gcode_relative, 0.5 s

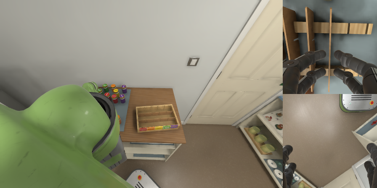R 379 -369 1065, 0 0 -100, 0 100 0, 126, tips 18 -74 147, 18 74 147, -18 74 147, -18 -74 147. L 231 640 943, 0 0 -100, 78 63 0, 13, tips 18 15 147, 18 -15 146, -18 -15 146, -18 15 146. Base. Head 42 47. Camera 91 54 1670, 51 45 -73, 67 -74 0

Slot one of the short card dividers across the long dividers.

T2 G91 G1 X-1.5 Y1.8 Z-27.3 A0.0 B0.0 C0.0 S1.7
T2 M100 (thumb) 0.0 -6.6 -0.7
T2 M100 (index) 0.0 5.4 0.1
T2 M100 (middle) 0.0 5.2 0.0
T2 M100 (ring) 0.0 -4.9 0.1
